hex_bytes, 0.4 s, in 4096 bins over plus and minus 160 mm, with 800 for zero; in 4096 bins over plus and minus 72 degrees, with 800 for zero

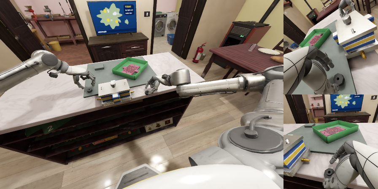R 42 437 467, -60 79 -15, -24 1 97, 29, tips 13 19 134, 16 82 136, 7 47 81, -11 43 72. L -356 406 475, 0 100 0, -80 0 -60, 45, tips 14 -20 134, 25 -81 135, 6 -82 135, -11 -43 72. Base. Head -19 46. Camera 471, 0 72 70, 100 0 0

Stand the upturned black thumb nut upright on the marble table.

7988148997FA801810C0C8058067FF8037F37FF8007FF7F18008007FF80080080080080080090E800800800800800800800800800800800800800800800800800
